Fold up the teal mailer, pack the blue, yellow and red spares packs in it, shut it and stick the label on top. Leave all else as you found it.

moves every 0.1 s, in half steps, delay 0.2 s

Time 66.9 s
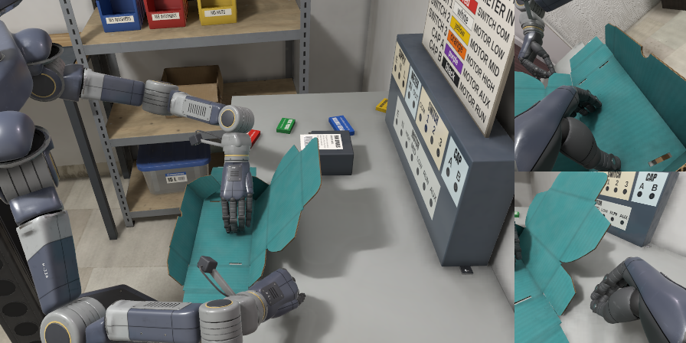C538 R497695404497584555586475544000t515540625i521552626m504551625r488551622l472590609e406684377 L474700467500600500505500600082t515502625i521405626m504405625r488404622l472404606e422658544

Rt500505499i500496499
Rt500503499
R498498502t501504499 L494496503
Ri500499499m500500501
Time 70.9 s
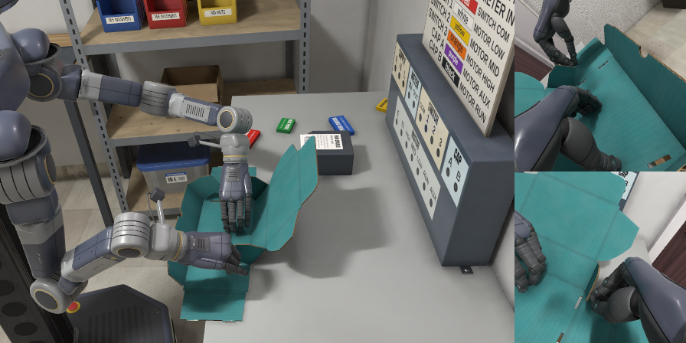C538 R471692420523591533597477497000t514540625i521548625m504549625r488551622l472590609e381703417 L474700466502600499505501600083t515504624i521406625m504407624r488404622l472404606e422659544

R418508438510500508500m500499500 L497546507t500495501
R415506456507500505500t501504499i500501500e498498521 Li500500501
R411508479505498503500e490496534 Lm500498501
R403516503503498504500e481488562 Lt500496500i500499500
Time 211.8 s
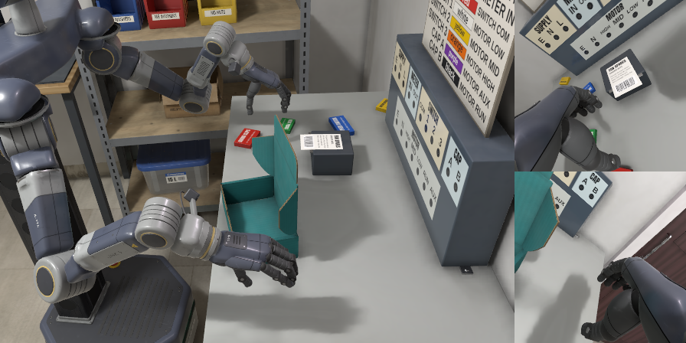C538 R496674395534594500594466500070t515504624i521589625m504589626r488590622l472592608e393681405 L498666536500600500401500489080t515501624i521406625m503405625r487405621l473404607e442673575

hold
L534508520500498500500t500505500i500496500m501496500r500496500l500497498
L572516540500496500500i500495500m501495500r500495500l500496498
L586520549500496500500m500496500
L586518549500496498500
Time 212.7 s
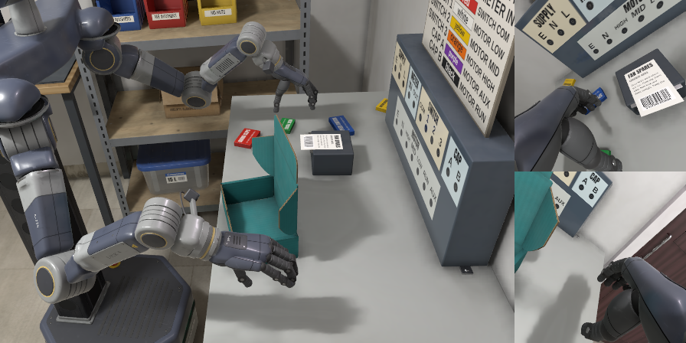C538 R496674395534594500594466500070t515504624i521589625m504589626r488590622l472592608e393681405 L523671549499600500401499485090t515506624i521401625m504401625r487400621l473402606e445668578

L585518546500494498500
L585518546500494498500e528448495
L583518546500496498500
L579516545502496498500
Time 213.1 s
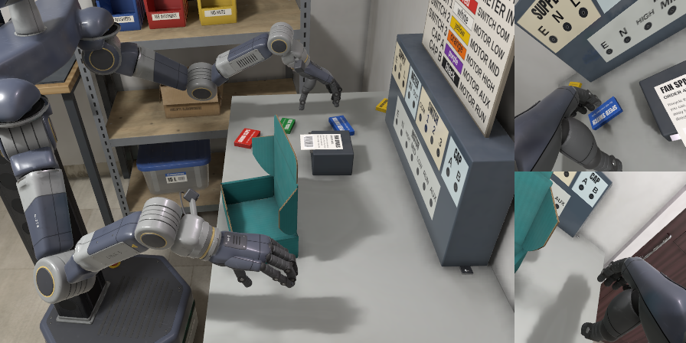C538 R496674395534594500594466500070t515504624i521589625m504589626r488590622l472592608e393681405 L542676559499600500402499481090t515506624i521401625m504401625r487400621l473403606e451658577

L550508528
L516500509499498496500
hold
hold
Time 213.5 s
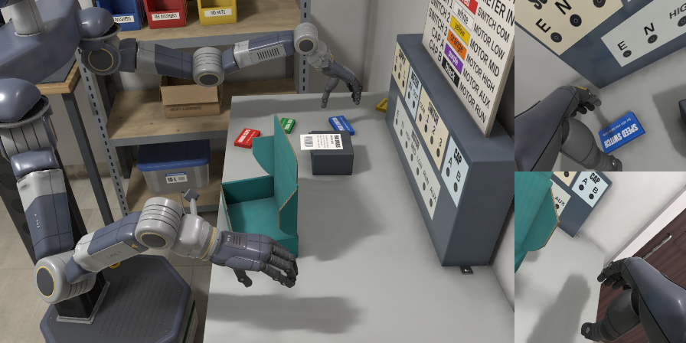C538 R496674395534594500594466500070t515504624i521589625m504589626r488590622l472592608e393681405 L555679566499600500402499479090t515506624i521401625m504401625r487400621l473403606e455649574

hold
hold
L496536501t500494500i500505500m500505500r500506500l500505502
L494572499502498500500
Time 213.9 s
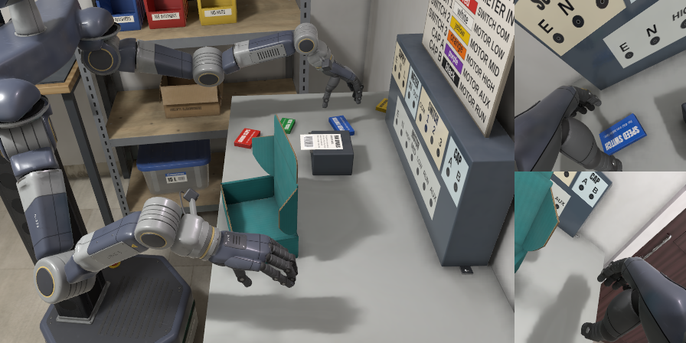C538 R496674395534594500594466500070t515504624i521589625m504589626r488590622l472592608e393681405 L555679566500600500402500479090t515506624i521401625m504401625r487400621l473403606e455650574

L494580501t500494500i500505500m500505500r500506500l500505502
L498566498t500494500i500505500m500505500r500506500l499506501
L498556500t500494500i500505500m500505500r500506500l499504500
L498542500t500494500i500505500m500505500r500506500l499502500
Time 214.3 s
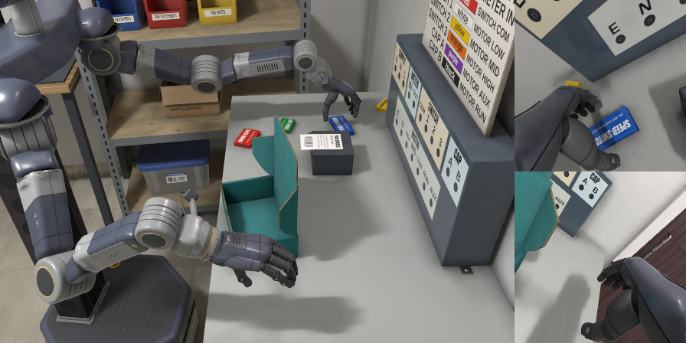C538 R496674395534594500594466500070t515504624i521589625m504589626r488590622l472592608e393681405 L555694566500600501403500478076t515498624i521408625m504407625r487408621l473412609e452657573

L496524501t500495500i500505500m500505500r500506500l499498499
Lt500495500i500505500m500505500r500505500l499497498
Lt500495500i500505500m500505500r500505500l499497498
Lt500495500i500505500m500505500r500505500l499492498
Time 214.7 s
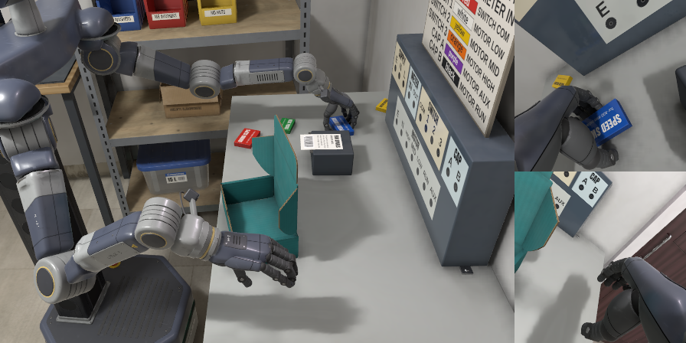C538 R496674395534594500594466500070t515504624i521589625m504589626r488590622l472592608e393681405 L555700566500600501403500478064t515492624i521413625m504412625r487415621l473417611e452659572

Lt500496500i500505500m500505500r500505500
Lt500496500i500505500m500505500r500505500
Lt500496500i500505500m500505500r500505500
Lt500496500i500505500m500505500r500505500
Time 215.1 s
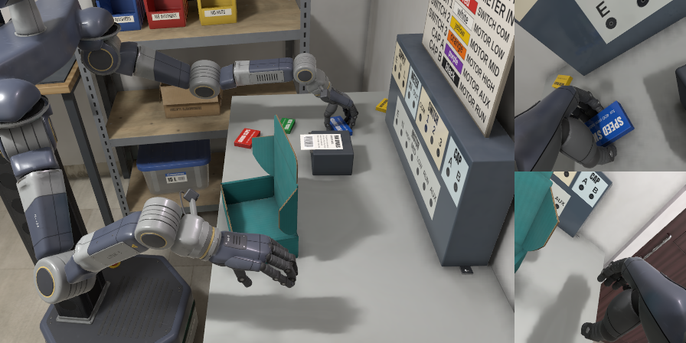C538 R496674395534594500594466500070t515504624i521589625m504589626r488590622l472592608e393681405 L555700566500600501403500478052t515486624i521420625m504419626r487421621l472410609e452659573

Lt500501500i500501500m500505500r500505500
Li500499500m500505500r500499500
Lt500495500i500502500m500500499r501500500
Lt500488499i500506499m500500499r500501500
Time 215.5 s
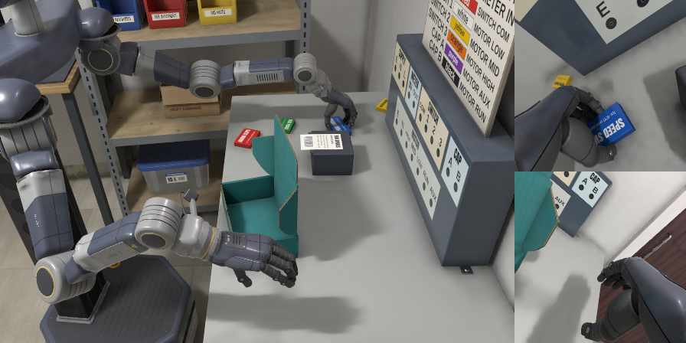C538 R496674395534594500594466500070t515504624i521589625m504589626r488590622l472592608e393681405 L555700566500600501403500478048t516487624i521423626m504425626r487425622l472409609e452659573

Lt500483498i500508499m500502499l500501500
Lm500504499
Li500508499m500505499r500502500
Li500509499l500502500
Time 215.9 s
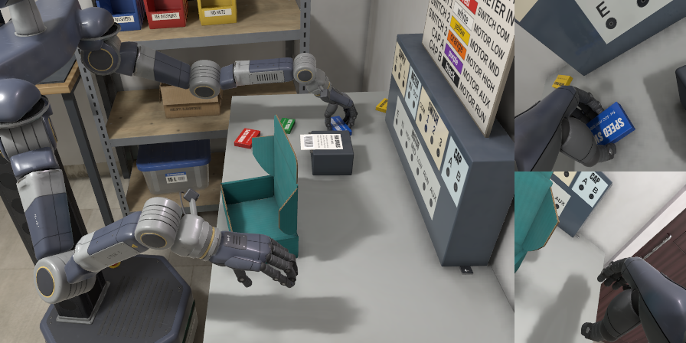C538 R496674395534594500594466500070t515504624i521589625m504589626r488590622l472592608e393681405 L555700566500600501403500478045t516484624i521423625m504424625r487424622l472411609e452659572

Lr501503499
hold
Ll500502500
L498492500
L498460500
L496426499r500502500l500502500
L489412496
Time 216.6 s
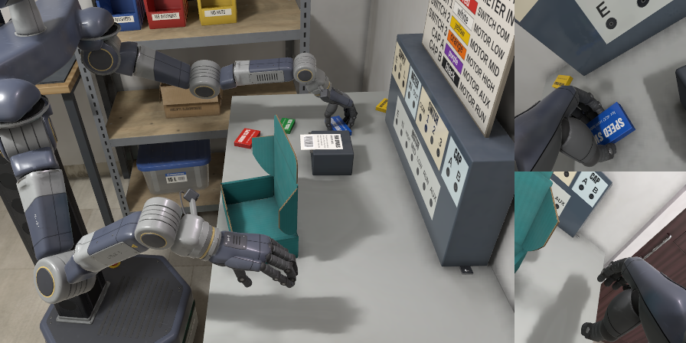C538 R496674395534594500594466500070t515504624i521589625m504589626r488590622l472592608e393681405 L555699566500600501403500478045t516484625i521424626m504424625r488425621l473414609e452658573

L480416489
L461424475
L440438458l500501500e490514514
L424460451
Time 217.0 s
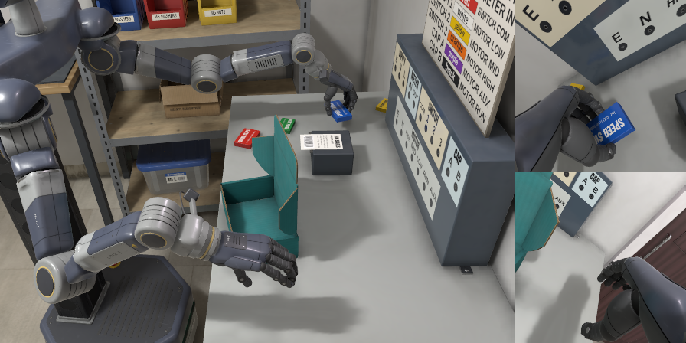C538 R496674395534594500594466500070t515504624i521589625m504589626r488590622l472592608e393681405 L553683565500600501403501478045t516484625i521424626m504424625r488425621l473416609e453655574

L417480448498502502500
L413494447
L409496447i499508499l500501500
L405498448
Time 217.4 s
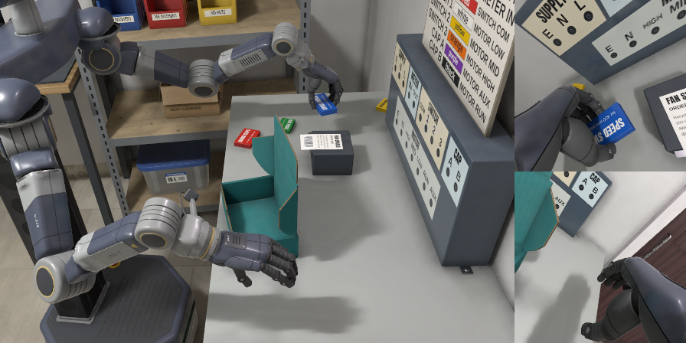C538 R495674395534594500594466500070t515504624i521589625m504589626r488590622l472592608e393681405 L536673553501600500402501478045t516484625i521424626m504424625r488425621l473417609e448664576

L403500448
L401500449500502502500
L404498450l500502500
L404500450e485522486
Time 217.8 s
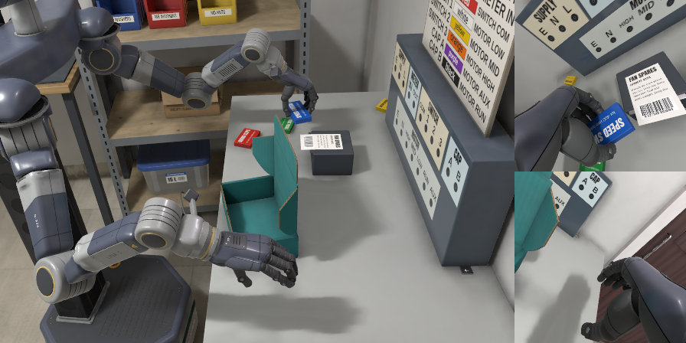C538 R496674395534594500594466500070t515504624i521589625m504589626r488590622l472592608e393681405 L516673542501600500402501478045t516484625i521424626m504424625r488425621l473418609e443673574

L408500450
L425498457e498506490
L445498463500502500500l500502500e519466535
L452500468e530436566
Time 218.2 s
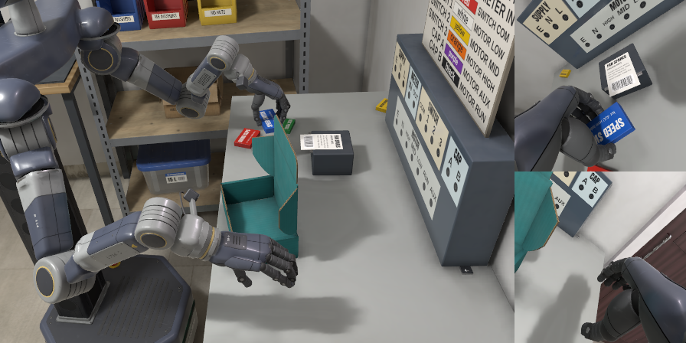C538 R496674395534594500594466500070t515504624i521589625m504589626r488590622l472592608e393681405 L498672532501600500402501479045t516484625i521424626m504424625r488425621l473420609e440677572

L450502470e533422559
L437500456498500502500e540410540
L427500444e545400512
L432500437l500501500e543406482
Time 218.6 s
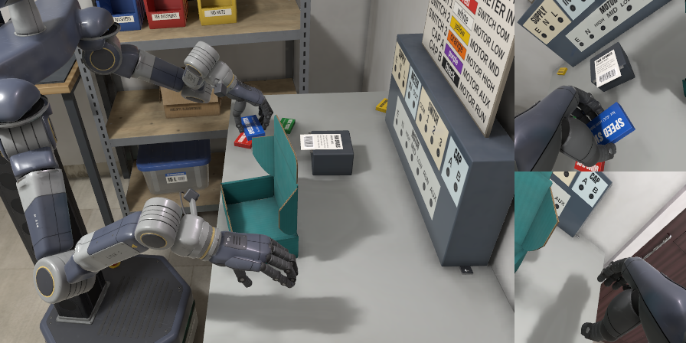C538 R496674395534594500594466500070t515504624i521589625m504589626r488590622l472592608e393681405 L485672523501600500402501480045t516484625i521424626m504424625r488425621l473421609e448661583

L447498434e540420460
L466498433e533434447
L481500430e526440440
L493502418500500502500l500501500e522432429
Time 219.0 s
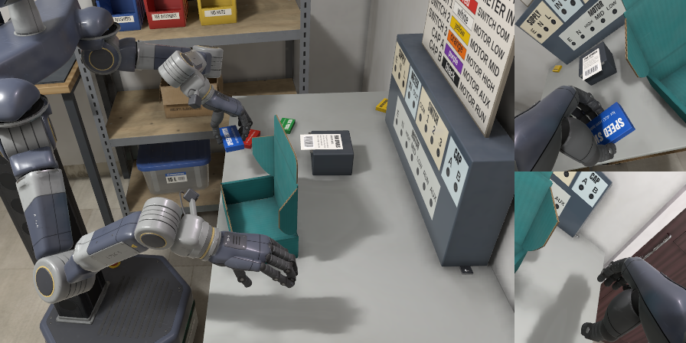C538 R495674395534594500594466500070t515504624i521589625m504589626r488590622l472592608e393681405 L472673509501600500402501480045t516484625i521424626m504424625r488425621l473422609e456643576

L501504406e516428418
Re502500500 L506506399e506426411
L510506399e498446409
Re504502497 L515506402e492482410
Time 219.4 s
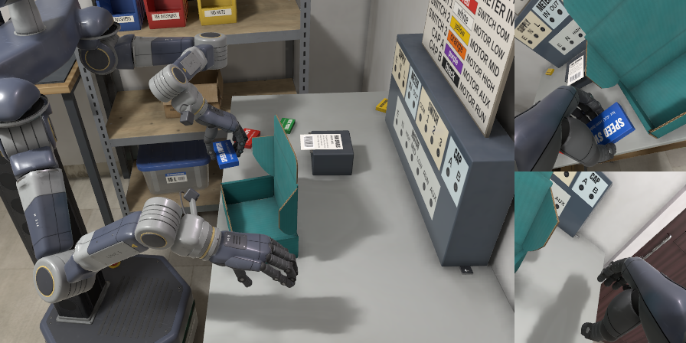C538 R496673395534594500594466500070t515504624i521589625m504589626r488590622l472592608e393680405 L471673490500600501402500480045t516484625i521424626m504424625r488425621l473423609e460627558

L520506409e487498417
Re499494504 L531512421
L542514431
L559514443
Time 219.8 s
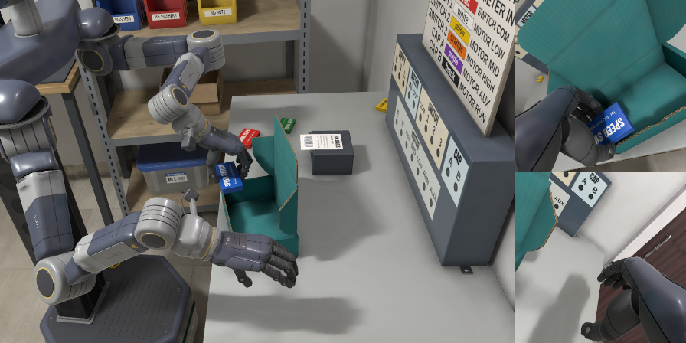C538 R496674395534594500594466500070t515504624i521589625m504589626r488590622l472592608e393681405 L475676469499600501402500479045t516484625i521424626m504424625r488425621l473423609e457624539

L561518454
L538510477
hold
hold
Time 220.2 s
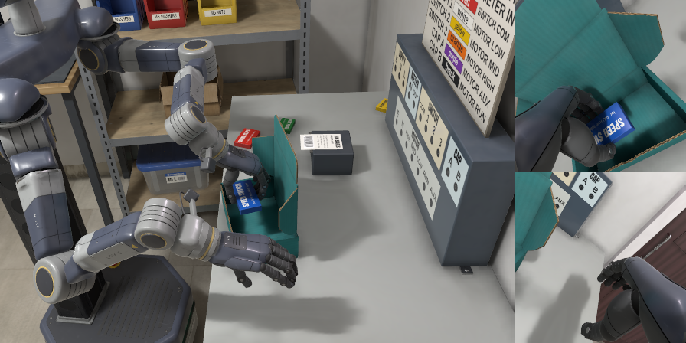C538 R496674395534594500594466500070t515504624i521589625m504589626r488590622l472592608e393681405 L487679456499600501402499479045t516484625i521424626m504424625r488425621l473423609e454626529

hold
Lt499485498i500508499m501503500l500501500
hold
L500500502
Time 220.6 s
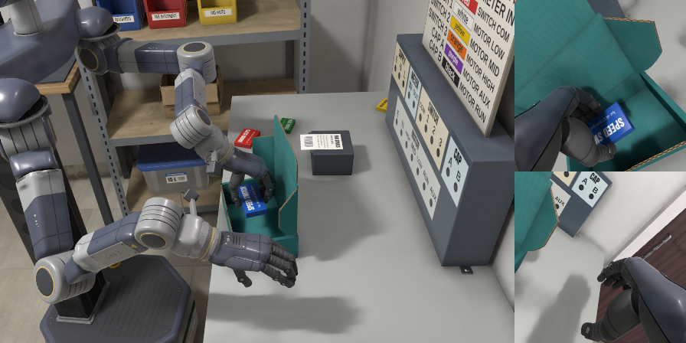C538 R495674395534594500594466500070t515504624i521589625m504589626r488590622l472592608e393681405 L488679456500600500402500480045t516484625i521424626m504424625r488425621l473423609e454626529

hold
hold
L498504502
L502538502
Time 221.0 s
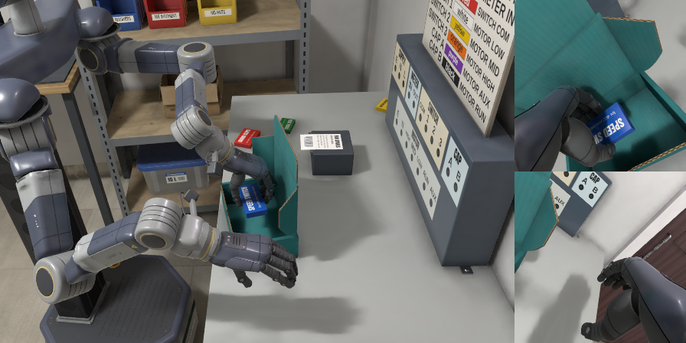C538 R496674395534594500594466500070t515504624i521589625m504589626r488590622l472592608e393681405 L488679456500600500402500480045t515484625i521424626m504424626r488425622l473424609e454626529

L508572499
L506578499
L502564500
L500546502e495522497
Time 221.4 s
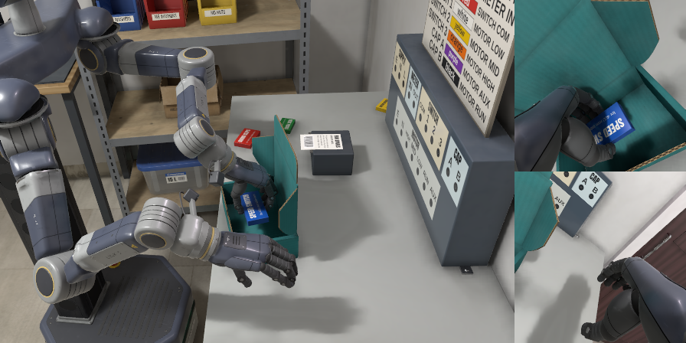C538 R496674395534594500594466500070t515504624i521589625m504589626r488590622l472592608e393681405 L489690456500600501402500480045t515484625i521424626m504424626r488425622l473424609e453633528

L498534502e497510494
L498516502e498506498
hold
L498498502t501485497m500504499r499502500l500501500
